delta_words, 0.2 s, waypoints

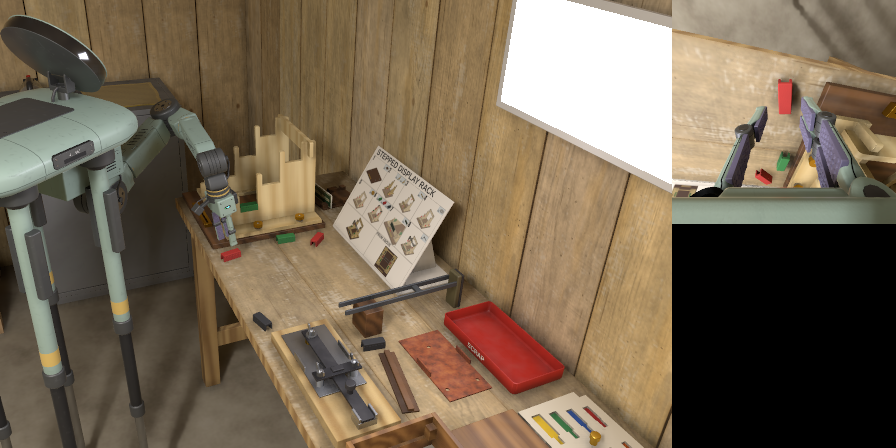R -278 973 1673, 13 99 9, -59 0 81, 42. Base. Camera 1051, 2 48 88, 100 -4 0

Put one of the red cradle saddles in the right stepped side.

R right 1 down 28 away 3 tipaway 0 close 10 B500500500
